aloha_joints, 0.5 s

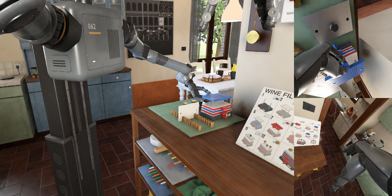R joints 70 65 -33 103 -112 96 -135, 554 -145 522, 0 0 -100, 100 0 0, 96, tips 17 -13 122, 29 106 123, 6 107 125, -18 107 121. L joints -21 66 7 63 136 -47 90, 414 671 138, 95 -30 1, -2 -3 100, 6, tips 17 -37 124, 25 -59 125, 6 -59 124, -13 -54 121. Torso joints 854. Base. Camera 569 -582 499, -42 86 -30, 90 43 -3
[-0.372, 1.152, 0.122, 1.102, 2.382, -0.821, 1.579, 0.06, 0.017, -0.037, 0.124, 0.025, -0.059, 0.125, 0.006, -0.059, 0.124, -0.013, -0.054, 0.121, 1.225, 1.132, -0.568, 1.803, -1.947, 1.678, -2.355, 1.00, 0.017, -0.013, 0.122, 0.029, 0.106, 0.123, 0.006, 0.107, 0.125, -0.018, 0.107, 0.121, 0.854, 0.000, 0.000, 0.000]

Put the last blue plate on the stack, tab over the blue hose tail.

[-0.369, 1.223, 0.015, 1.161, 2.305, -0.729, 1.693, 0.00, 0.022, -0.072, 0.105, 0.023, -0.038, 0.115, 0.006, -0.048, 0.120, -0.012, -0.049, 0.119, 1.224, 1.133, -0.567, 1.805, -1.947, 1.678, -2.354, 1.00, 0.017, -0.013, 0.122, 0.029, 0.106, 0.124, 0.006, 0.107, 0.125, -0.018, 0.107, 0.121, 0.854, 0.000, 0.000, 0.000]
